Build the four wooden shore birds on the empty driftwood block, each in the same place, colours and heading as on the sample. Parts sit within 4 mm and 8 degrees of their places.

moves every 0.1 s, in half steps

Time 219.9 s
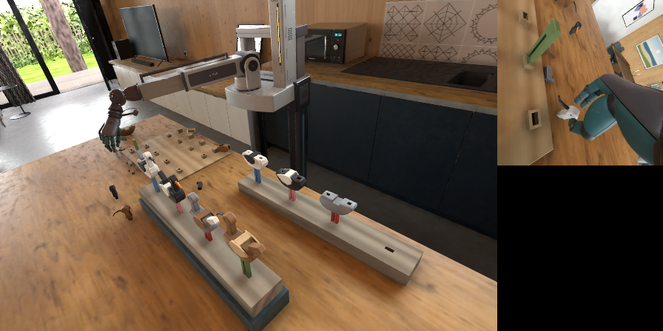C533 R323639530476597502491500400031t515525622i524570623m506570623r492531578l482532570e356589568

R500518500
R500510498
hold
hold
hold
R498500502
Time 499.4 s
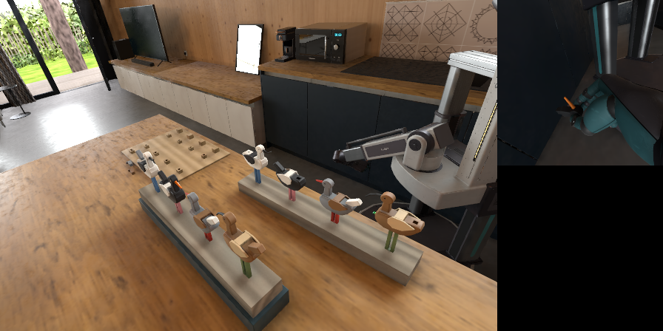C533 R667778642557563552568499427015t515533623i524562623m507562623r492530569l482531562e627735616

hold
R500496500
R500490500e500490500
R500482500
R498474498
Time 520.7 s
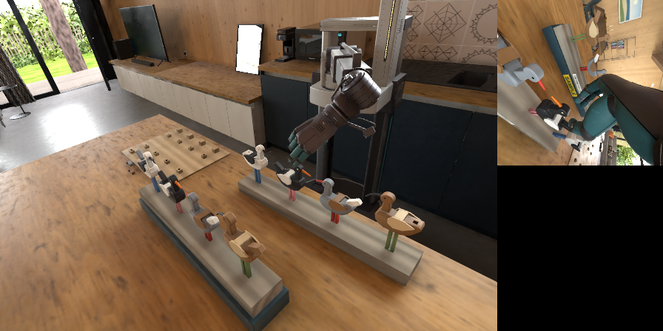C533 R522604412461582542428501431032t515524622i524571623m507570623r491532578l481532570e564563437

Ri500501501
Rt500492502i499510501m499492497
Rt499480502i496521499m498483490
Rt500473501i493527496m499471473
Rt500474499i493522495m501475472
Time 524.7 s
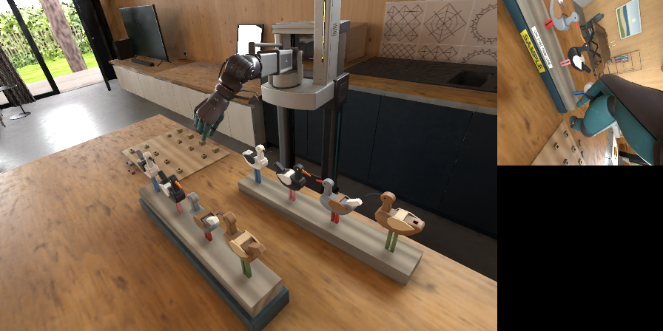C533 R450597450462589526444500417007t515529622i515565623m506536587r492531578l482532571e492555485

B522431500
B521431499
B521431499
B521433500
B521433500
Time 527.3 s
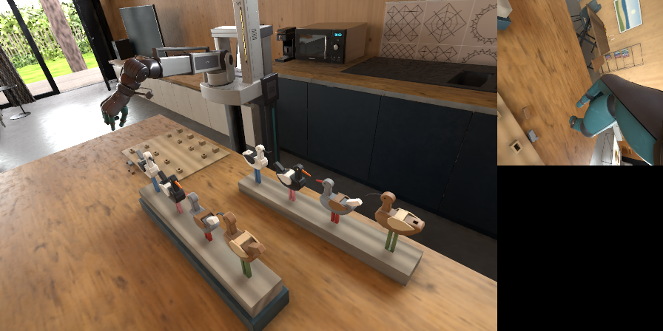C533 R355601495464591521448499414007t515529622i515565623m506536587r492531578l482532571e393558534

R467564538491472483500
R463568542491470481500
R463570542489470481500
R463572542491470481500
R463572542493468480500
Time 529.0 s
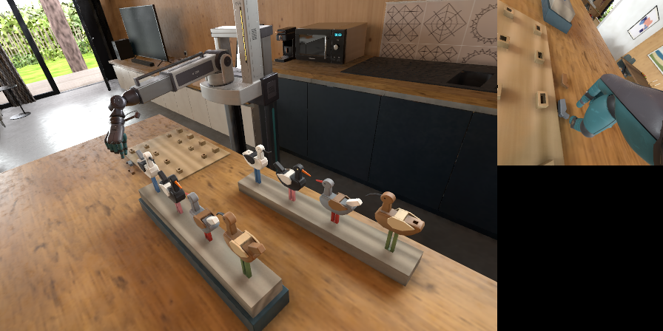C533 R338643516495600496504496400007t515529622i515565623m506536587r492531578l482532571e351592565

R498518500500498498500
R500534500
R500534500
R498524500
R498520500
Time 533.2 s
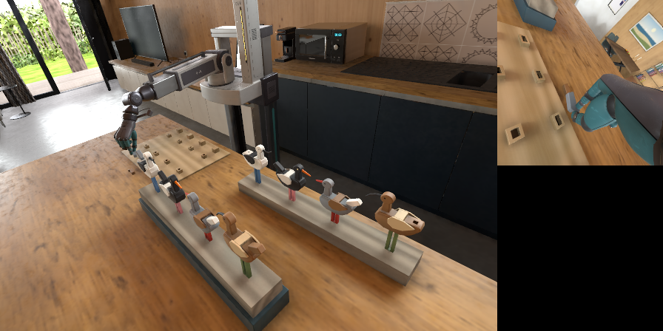C533 R351639515496600498471496404000t516540622i516560622m506533577r492529569l483530561e369589565

R548496495500538500500
R548498495500538500500
R548500495498538500500
R546500495498536500500
R548500495500536498500
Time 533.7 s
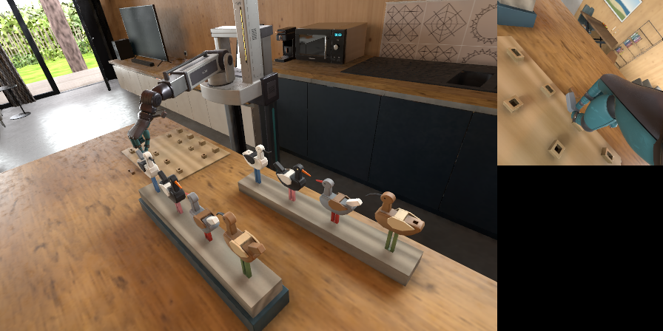C533 R365639514495600499439496421000t516540622i516560622m506533577r492529569l483530561e389588562

R548500495500538498500
R546500497500538498500
R546500497500536498500
R546498495500536498500
R546500495500536500500
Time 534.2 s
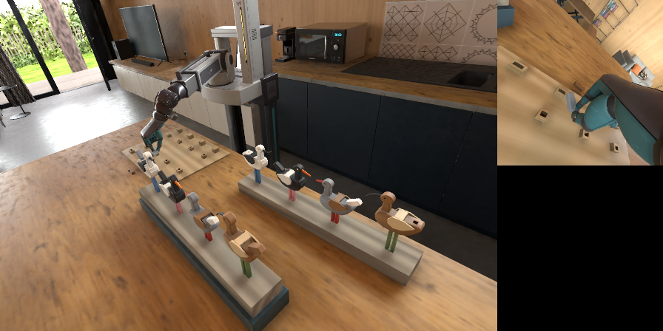C533 R379638513496600500415496447000t516540622i516560622m506533577r492529569l483530561e407588556

R548500495500538500500
R546500495500538498500
R546500495500536498500
R546500495500536498500
R548500495500536498500
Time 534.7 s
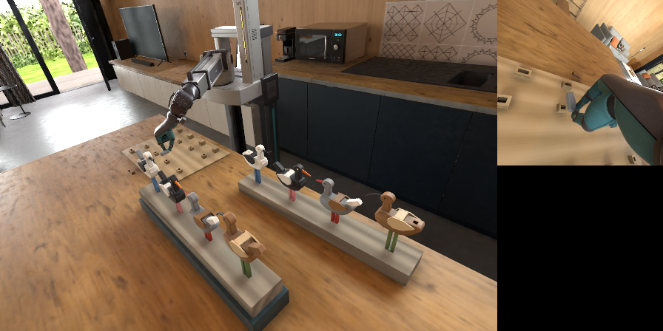C533 R393638512496600500402496480000t516540622i516560622m506533577r492529569l483530561e422588546

R548502495500536498500
R546504497500538498500
R546510497500538498500
R546516495500536498500
R540522495502532498500
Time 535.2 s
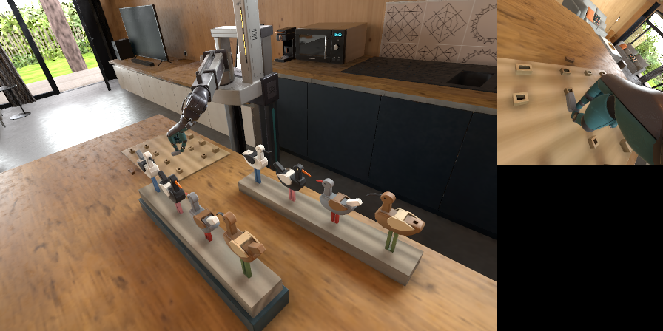C533 R406641511496600501401496515000t516540622i516560622m506533577r492529569l483530561e435590536

R532526496502526498500t501508497
R518532497500514498500
R504536498
R498524500500502498500
hold
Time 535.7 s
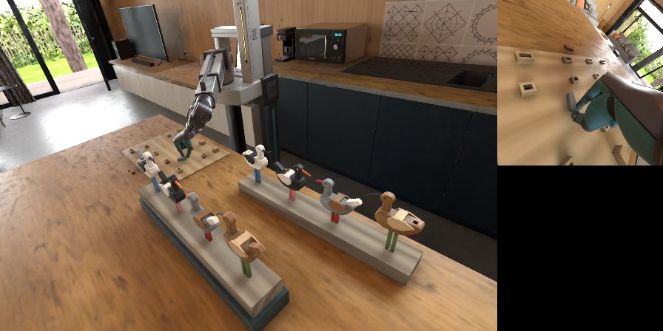C533 R410648510497600501403497525000t516540622i516560622m506533577r492529569l483530561e439596531

hold
hold
R496506500502498496500
R496512500502498494500
R496510500
hold
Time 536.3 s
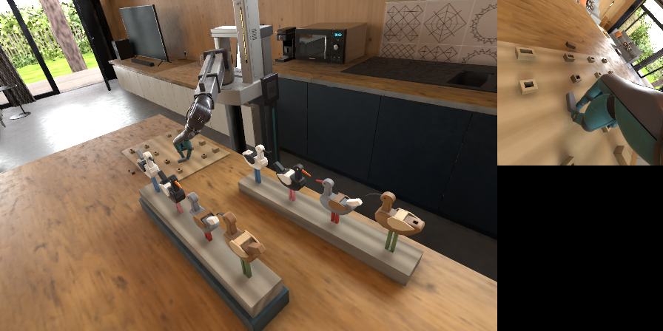C533 R410650510500600502403499524000t516540622i516560622m506533577r492529569l483530561e437597531

hold
hold
Rt500504499i500498500r500500499
Rt499500500i500499500m500500501r500500501
Rt500499500i500501500m500500499r499500500
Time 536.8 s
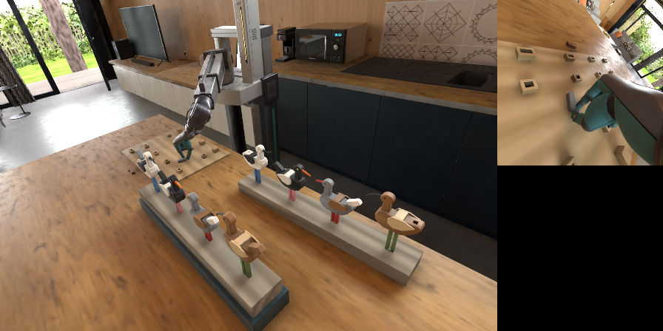C533 R410650510500600502403499524000t516539622i516560622m506533577r492529569l483530561e437597531

Rm500500499r500500499
Rt500499499i500501500m500500499r500500499
Ri500501500
Rt500495500i499505501m500500501r499500500l500500501
Rt500490500i499508501m500501505r500501503l500500502
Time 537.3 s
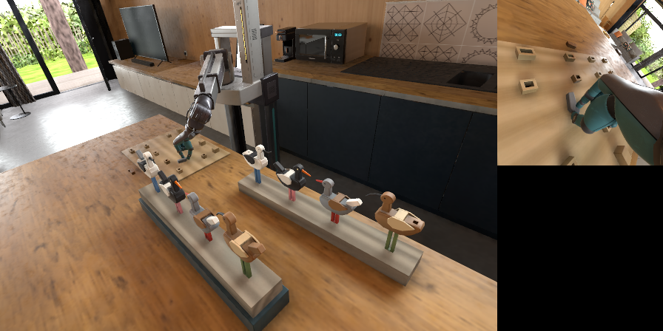C533 R410650510500600502403499524000t515537622i516563622m506533576r492529569l483530561e438597531

Rm500502508r499501506
Rt500494500i500503500m500501503r499502506l500500502
Rm500501503r499501505l500502507
Ri500499500m500501503r500501503
R498494500
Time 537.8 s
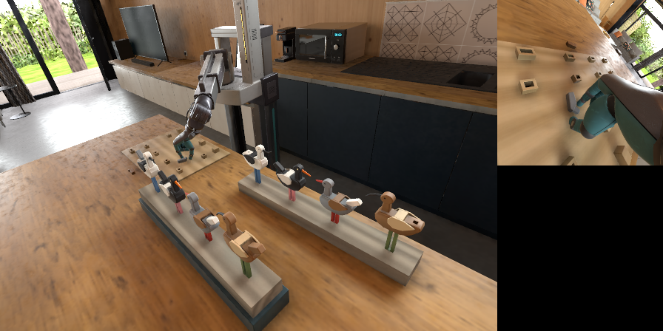C533 R410650510500600502403499524009t515528622i515568623m506535584r491531577l483532568e437597531

R498486500m500501503
R498476502l500500502
R498468502
R498468500500494500500
R496472498500482500500
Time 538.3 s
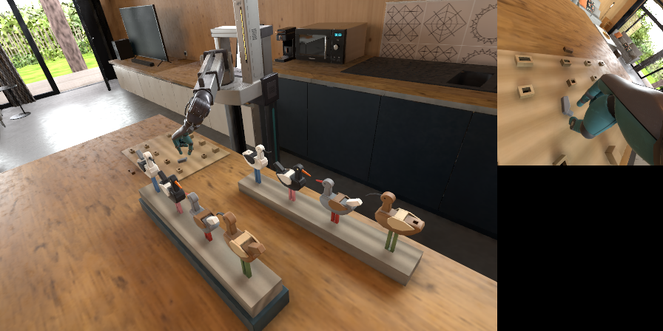C533 R410643510500600502403499522009t515528622i515568623m506536587r491531578l482532570e438591532

R494480498498474502500
R494490500496468502500
R494496500494464500500
R494498498494462500500
R494498498494462500500
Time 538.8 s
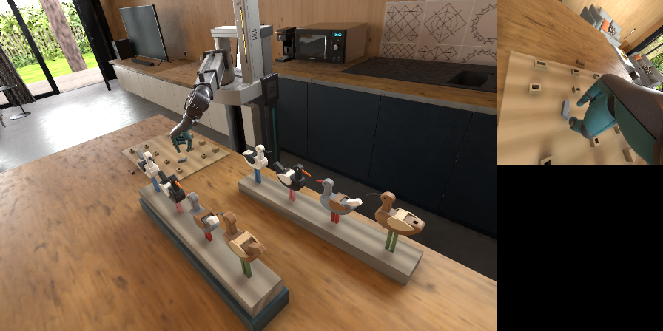C533 R409641509499600499400499492009t515528622i515568623m506536587r491531578l482532570e437589541

R494498500494462498500
R494498500494462498500
R492498497494462498500
R492498497494464498500
R492498497494464498500
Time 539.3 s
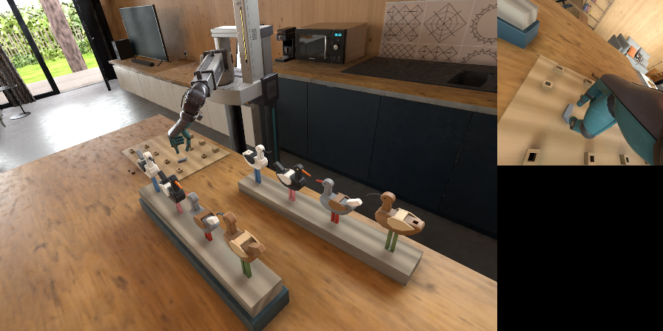C533 R408640509502600494410500457009t515528622i515568623m506536587r491531578l482532570e432589552

R492498499496462498500
R492498499496462498500
R492498497494464496500
R492498497494464496500
R492498497496462496500
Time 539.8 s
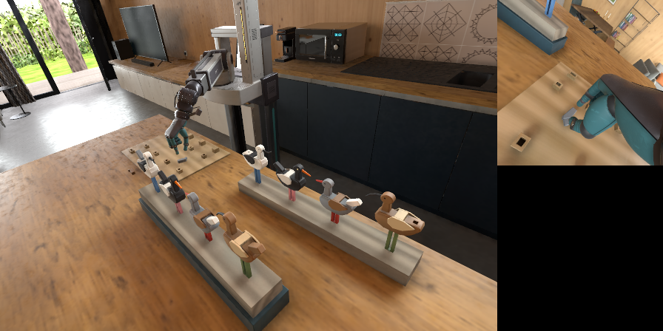C533 R407640508507599492431499428009t515528622i515568623m506536587r491531578l482532570e423589559

R492498497496462496500
R492498497496464494500
R492498497498464494500
R492498497498462496500
R492498497498462494500
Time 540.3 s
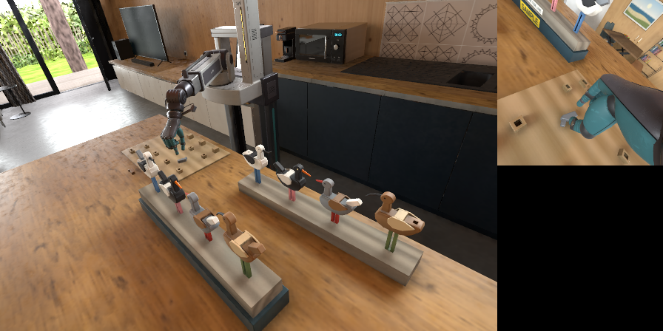C533 R406639507514599494461500408009t515528622i515568623m506536587r491531578l482532570e412589562

R492498495498462494500
R492498495498462494500
R492498497500464494500
R492498497500462494500
R492498495500462494500
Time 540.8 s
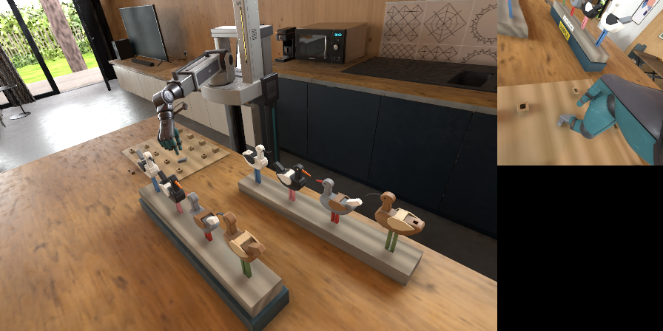C533 R405639506520598499495500400009t515528622i515568623m506536587r491531578l482532570e400589558

R492498495500462494500
R492498495502464494500
R494498496502464494500
R494500498502466494500
R494500498500468496500
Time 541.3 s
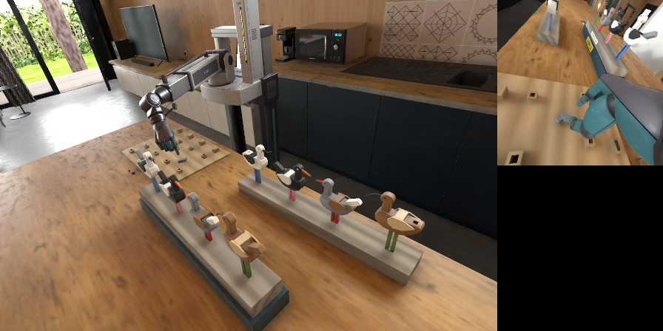C533 R404638505523597508530500405009t515528622i515568623m506536587r491531578l482532570e390589550

R494506498500476496500
R494516500502486498500
R496518500502494498500
hold
hold
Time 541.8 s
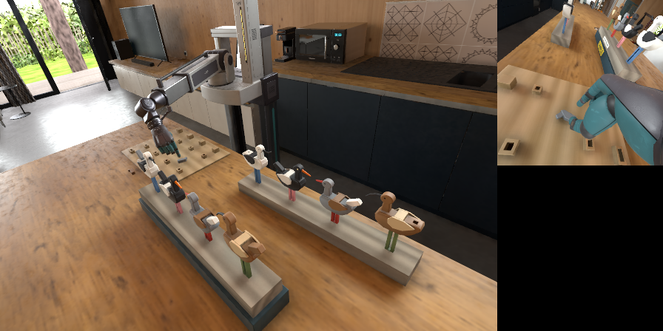C533 R404641505524596511542500409009t515528622i515568623m506536587r491531578l482532570e386592546

hold
R498516502500498500500
R498534502
R498534500
R498524500
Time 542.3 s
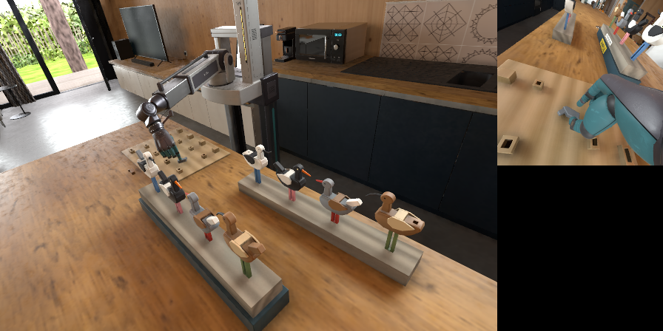C533 R404646505524596512543500410009t515528622i515568623m506536587r491531578l482532570e386596546

R498520502
R498518502
R498510500
hold
hold
Rt499503500i500496499
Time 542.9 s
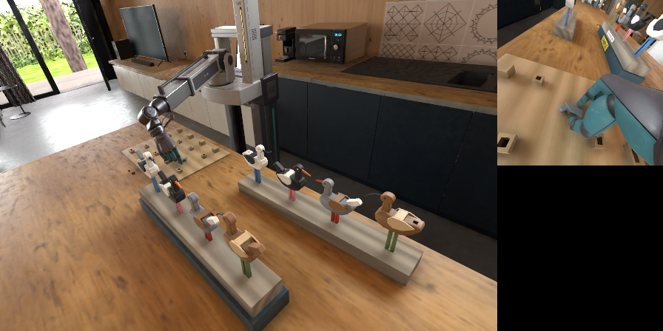C533 R404650505524596512543500410010t515527622i515567623m506536587r491531578l482532570e386599546

Rt500505500i501494499
Ri500496500
Rt500505500i500501500
Rt500505500i500501500
Ri500498500
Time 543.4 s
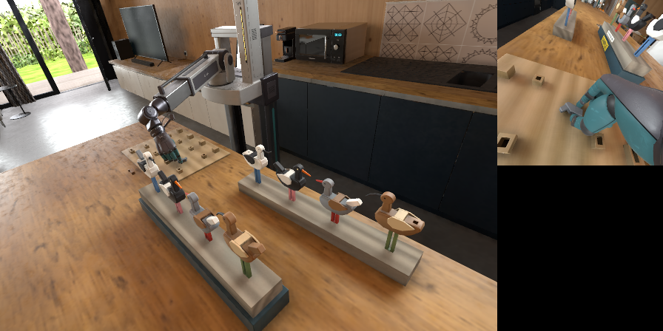C533 R404650505524596512543500410001t516534622i516564622m506536587r491531578l482532570e386599546

Rt499505500i500498500
Rt499505500i500499500
Rt500503498i500501500
Rt500505497i500497499m500499497r500499496l501500498
Rm500498496l501499496
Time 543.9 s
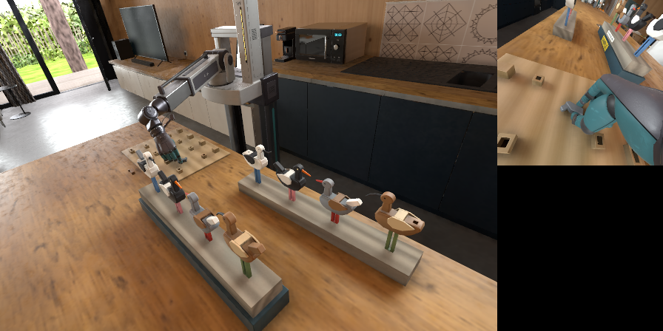C533 R404650505524596512543500410000t516537621i515564622m506535585r491531577l482532569e386599546

Rt500504499i501495499m500498496r500499496
Rm500498496r500499496l501500497
R498494502m500499496r500499496l501500498
R498484502r500499496l501500498
R496472500
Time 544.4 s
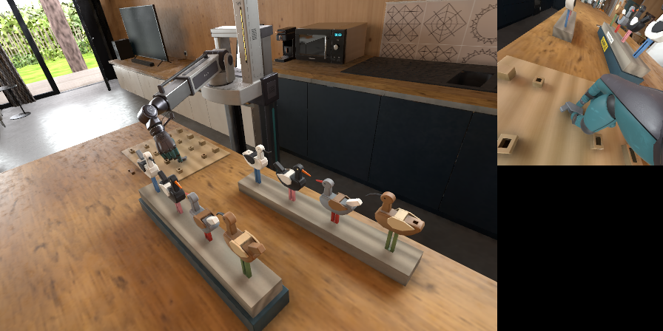C533 R404648505524596512543500409000t515537622i516563622m506533580r492529572l483531564e386598546

R496462500
R498468502
R498484502
hold
hold
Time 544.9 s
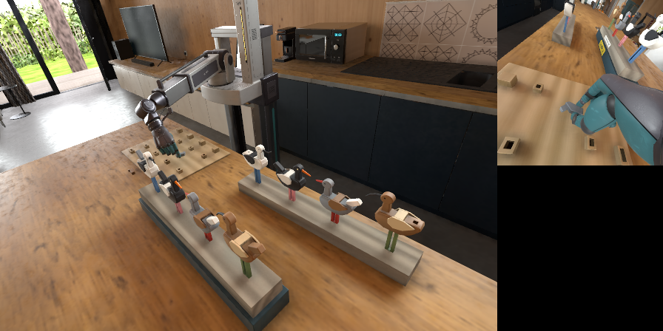C533 R404643505524596512543500410000t515537622i516563622m506533579r492529572l483531563e386593546

R513492493492502499500
R529484484482506501500
R541478479476510504500
R550472473470514506500
R554470471468514506500
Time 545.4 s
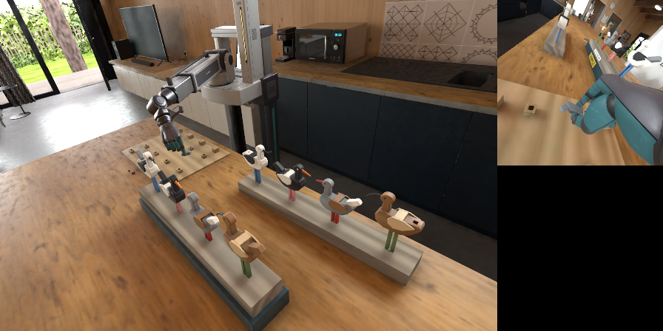C533 R414637499520597490535483408000t515537622i516563622m506533579r492529572l483531563e396592551

R556472472466514506500
R556472470465514508500t501505499i500495499m500500499r500500498
R556472470465516510500m500500498r500500497
R558472470465516510500t501506499i501494499m500500497l500500499
R558472468467514510500r500500497
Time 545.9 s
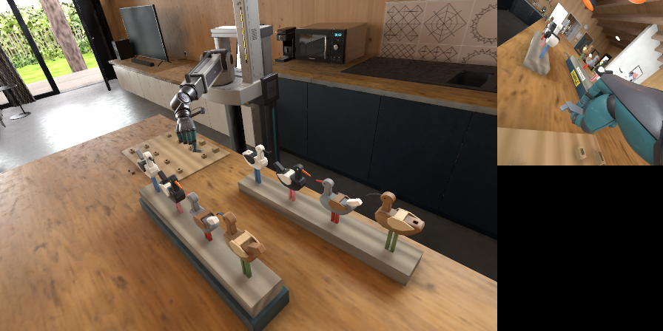C533 R430629489509591458525458413000t516537622i516563622m507534577r492529570l483531562e417593557

R558472468467514512500r500500497
R558472468467514514500
R558474468467514514500
R556476468469514514500
R540480477477512511500
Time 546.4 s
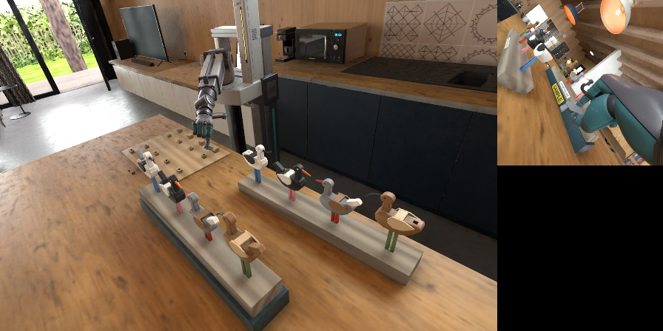C533 R445622479491575435521437425000t516537622i516563622m507534576r492529569l482531562e438597558

R527486486484506507500
R516492493t500504498i500495499
R506496496i500496499
Rm500500501r499500500l501500501
R498500500t501504499
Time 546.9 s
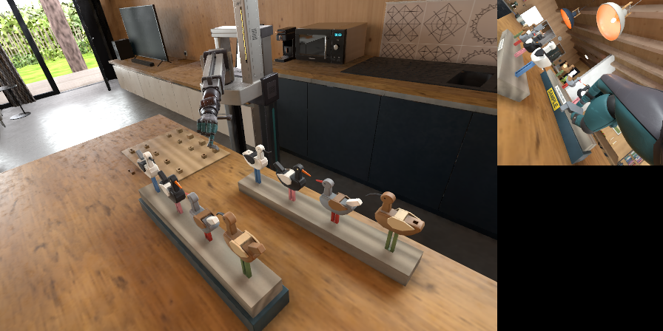C533 R448620478488571431522434428000t516537622i516563622m507534577r492529569l483531562e442598557

Rl501501502
hold
hold
hold
hold
R494500500
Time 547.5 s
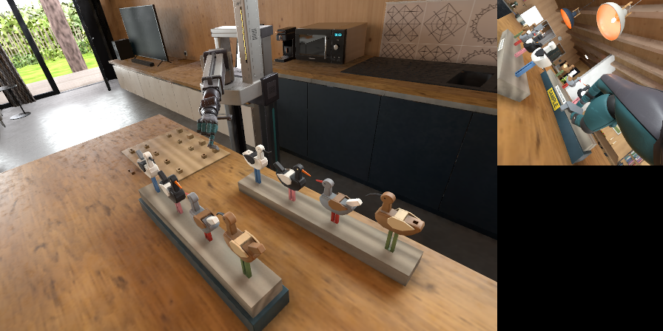C533 R448620478488571431522434428000t516536622i516563622m507534577r491530570l482531563e443598557

hold
hold
R509484493506500504500
R521470483511500511500
R527466480509502513500
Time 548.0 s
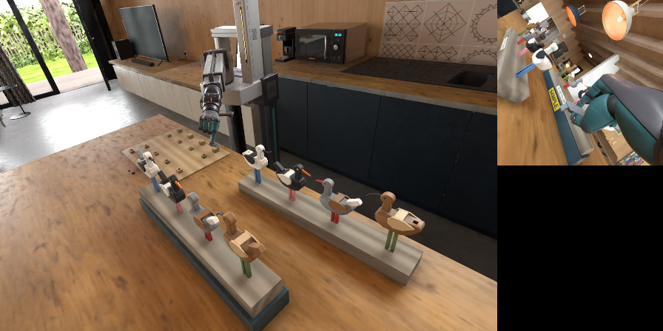C533 R451616475484574435525439425000t516536622i516563622m507534577r491530570l482531563e445594554

R529466480505504512500
R529466480501506512500
R531466480499506514500
R529470482497508514500
R527478484495512512500
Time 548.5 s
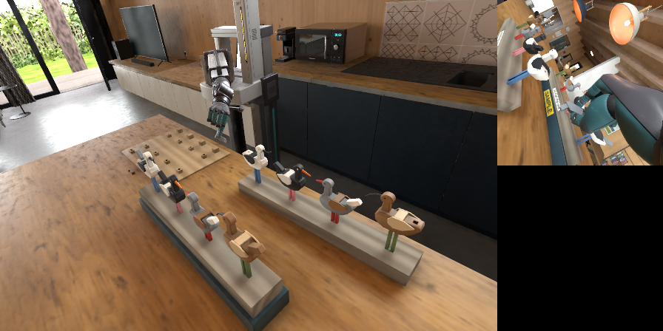C533 R459608470471572437527443423000t516536622i516563622m507534577r491530570l482531563e457586549

R527480482495514512500
R525480482493514512500
R523484485491512511500
R523490487489510511500
R521492487487510509500
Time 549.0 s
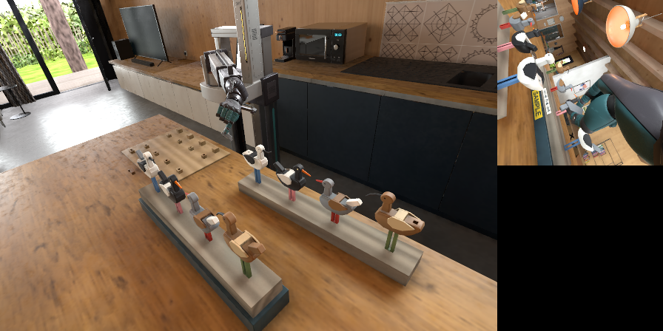C533 R466604466456563436524439424000t516536622i516563622m507534577r491530570l482531563e470586544

R521494485485512509500t499505498m500500501r500500499l501500501
R525496482479512513500
R531500480471510516500
R533502480467506516500
R531506480465502514500
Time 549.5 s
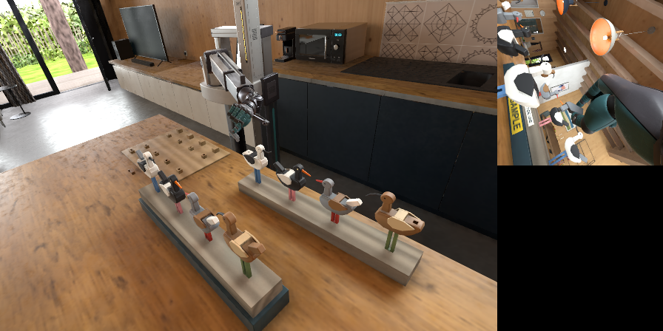C533 R474602461444540428527426439000t515537622i516564622m507534578r492530570l482531563e482596539

R529508482465498514500
R525510484465494514500i501495499m500500499
R519512485471492510500t501505498i501494499r500500498l501500500
R513516489477490509500m500500498r500500497l501500499
R504524494488494505500t501505499i500495500
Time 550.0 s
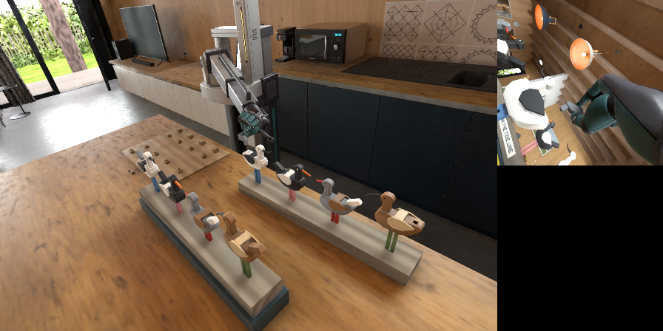C533 R481605457446513417538416462000t515537622i516563622m507534577r492530569l483531562e486613534

R498532498496498502500
R496522498t501504499i501496499r500500499l501500501
Rm500500501l501500502
Rr499500500
hold
hold
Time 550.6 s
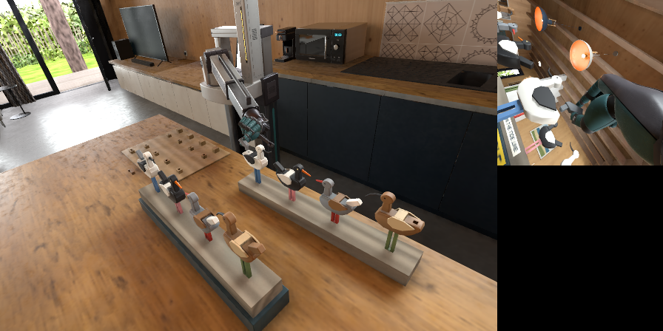C533 R481609456446512417538415463000t516536622i516563622m507534577r492530570l483531562e486617533

R500500502504502500500
R502502504506504500500
R502506504506504500500
R498508504504504500500
hold
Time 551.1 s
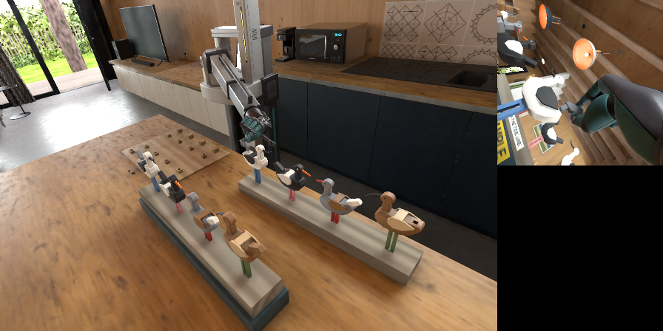C533 R482610457444515419538417458000t516536622i516563622m507534577r491530570l483531562e488617534

R498500500
hold
hold
R496500500
R496502500
R496504500
